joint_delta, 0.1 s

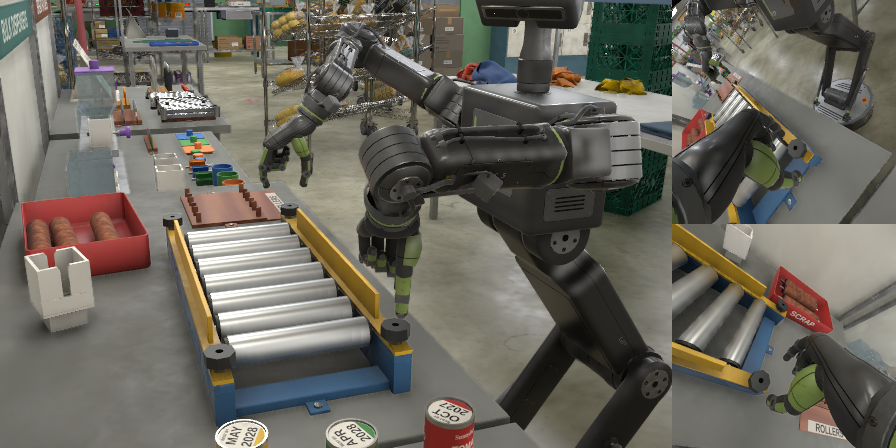R joints 128 46 -118 121 75 -72 85, 469 -180 1075, -1 0 -100, 99 -16 -1, 40, tips 15 9 124, 15 84 125, 6 44 74, -10 40 66, -21 39 60. L joints 115 54 -119 54 141 -106 -109, 467 416 1081, 0 1 -100, 36 93 1, 40, tips 16 -9 125, 15 -84 125, 7 -43 74, -10 -41 65, -22 -40 59. Torso joints 428. Base. Camera 803 1180 1457, -29 -90 -32, -95 31 0

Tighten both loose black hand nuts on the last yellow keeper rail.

R503544510491520541373500t500500500i500500500m500500500r500500500l500500500 L522541508528499558611500t501500500i500500500m500500500r500501501l500500500 B500500500
